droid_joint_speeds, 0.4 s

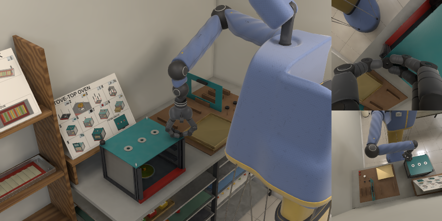R joints 91 20 -109 123 -74 -10 149, 542 1 222, 0 0 -100, 75 66 0, 13, tips 0 -21 158, 15 16 159, -15 14 160. Torso joints 908. Base. Camera -582 1253 1440, 59 -60 -54, -72 -69 -2

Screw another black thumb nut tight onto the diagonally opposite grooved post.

[0.06, -0.03, -0.08, 0.00, 0.07, 0.02, 0.49, 1.00, 0.000, 0.003, -0.001, 0.000, 0.000, 0.000, 0.000, -0.001, -0.001, 0.004, 0.000, 0.000, 0.000]
